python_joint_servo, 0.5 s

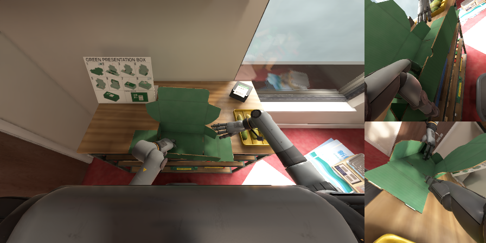R joints 2 42 -13 93 84 -73 -79, 443 -276 799, 1 11 -99, 11 99 11, 27, tips 58 103 74, 33 140 100, 6 153 101, -22 144 97. L joints -28 14 -36 125 2 -62 -15, 331 83 823, -2 9 -100, -73 68 8, 96, tips 17 9 122, 29 -106 123, 6 -107 125, -13 -40 67. Torso joints 750. Base. Head 0 58. Camera 116 0 1491, 53 0 -85, 0 -100 0
right.servo_j([0.030, 0.730, -0.233, 1.621, 1.460, -1.281, -1.385])
right.gripper.move(0.027)
right.move_thumb(0.058, 0.103, 0.074)
right.move_index(0.033, 0.140, 0.100)
right.move_middle(0.006, 0.153, 0.101)
right.move_ring(-0.022, 0.144, 0.097)
left.servo_j([-0.489, 0.251, -0.636, 2.189, 0.031, -1.089, -0.261])
left.gripper.move(0.096)
left.move_thumb(0.017, 0.009, 0.122)
left.move_index(0.029, -0.106, 0.123)
left.move_middle(0.006, -0.107, 0.125)
left.move_ring(-0.013, -0.040, 0.067)
torso.move(0.750)
base.move(0.000, 0.000, 0.000)
head.move(0.000, 1.014)

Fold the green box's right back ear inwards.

right.servo_j([-0.162, 0.771, -0.268, 1.977, 1.252, -1.198, -1.078])
right.gripper.move(0.028)
right.move_index(0.033, 0.143, 0.095)
right.move_middle(0.006, 0.152, 0.102)
right.move_ring(-0.022, 0.144, 0.096)
left.servo_j([-0.464, 0.241, -0.633, 2.156, 0.032, -1.130, -0.253])
left.move_thumb(0.018, 0.009, 0.122)
left.move_middle(0.006, -0.110, 0.126)
left.move_ring(-0.013, -0.040, 0.066)
head.move(0.002, 1.013)
